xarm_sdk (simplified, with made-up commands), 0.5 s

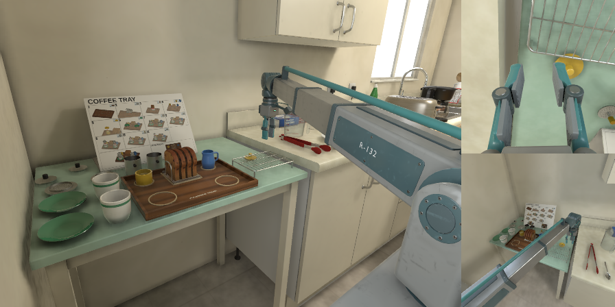R 812 -339 111, 0 -1 -100, -19 98 -1, 34. Base. Camera 20 427 398, 77 -55 -33, -58 -82 1
arm.set_servo_cartesian([811.9, -338.7, 110.8, -179.6, 0.0, -169.0])
arm.set_gripper_position(297)
base.move(0.0, 0.0, 0.0)

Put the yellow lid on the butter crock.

arm.set_servo_cartesian([850.6, -274.7, 72.9, -179.7, 0.2, -165.2])
base.move(0.0, -0.1, 0.0)
